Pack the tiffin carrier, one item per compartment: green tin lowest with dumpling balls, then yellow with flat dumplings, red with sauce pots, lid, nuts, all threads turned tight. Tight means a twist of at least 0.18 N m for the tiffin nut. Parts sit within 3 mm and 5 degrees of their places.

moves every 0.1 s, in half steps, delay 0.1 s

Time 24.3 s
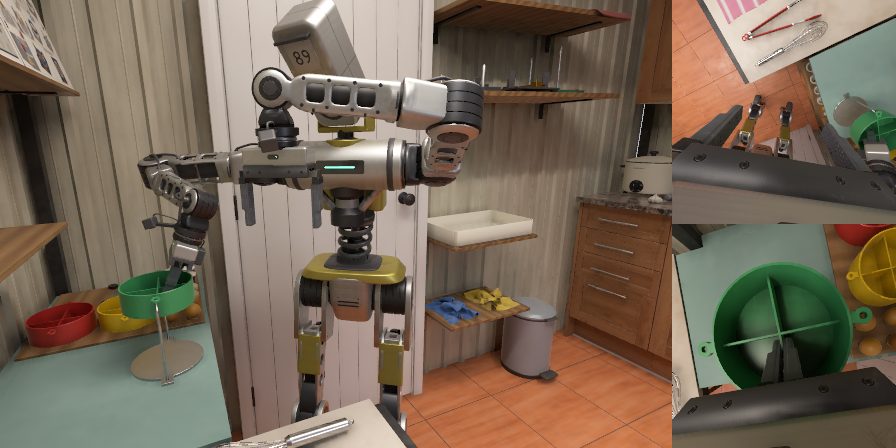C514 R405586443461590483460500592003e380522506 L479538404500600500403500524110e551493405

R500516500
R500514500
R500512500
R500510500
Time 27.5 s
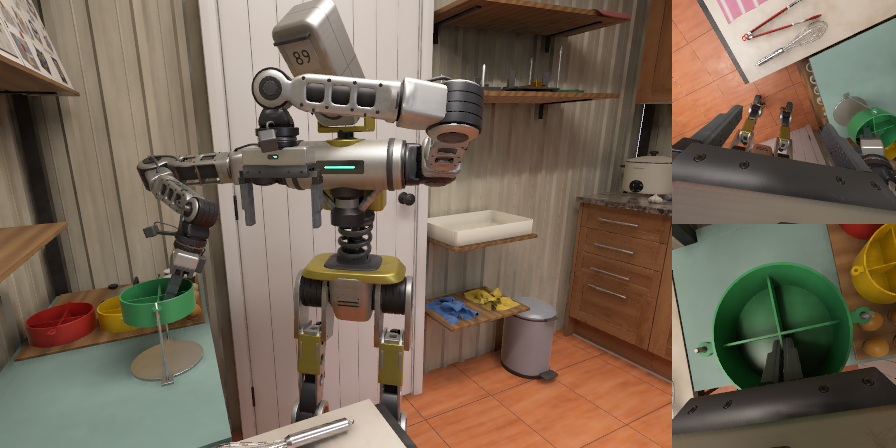C514 R405591443461590483460501592003e380523505 L479538404500600500403500524110e551493405

R500506500
hold
R501504498
hold
hold
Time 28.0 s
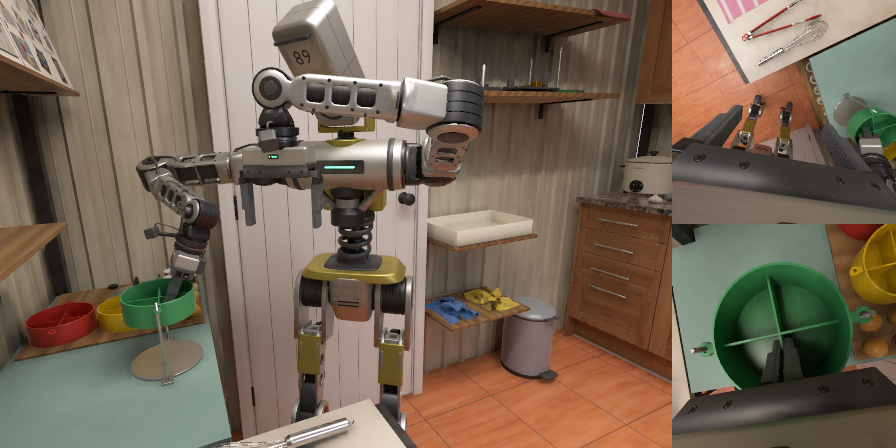C514 R405591443460590484460499592003e380523504 L479538404500600500403500524110e551493405

R501496498
R501490498
R500488500
R499490502
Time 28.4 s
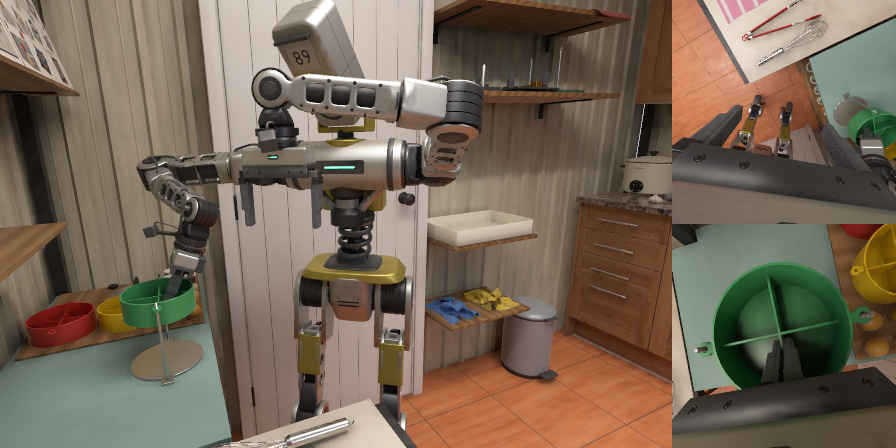C514 R405590443461590482460501592003e380523505 L479538404500600500403500524110e551493405

hold
R500500500
R500504500
R500504500
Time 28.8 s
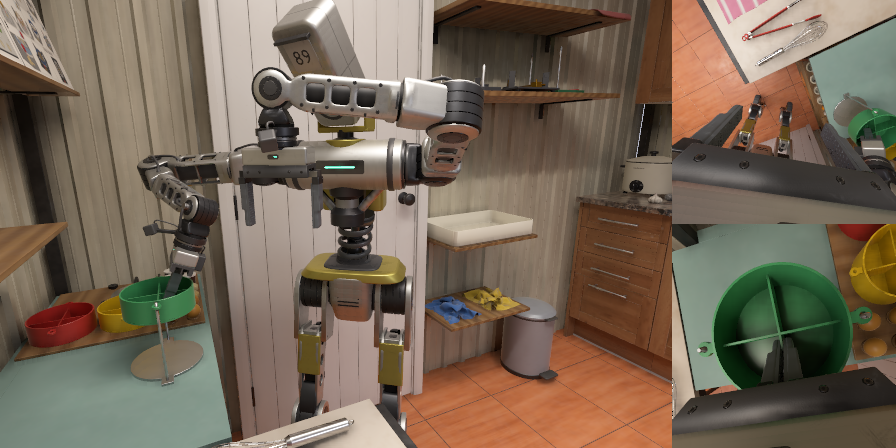C514 R405590443461590482460501592003e380523506 L479538404500600500403500524110e551493405

R500502500
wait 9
R500500500
R500502500
R502506501
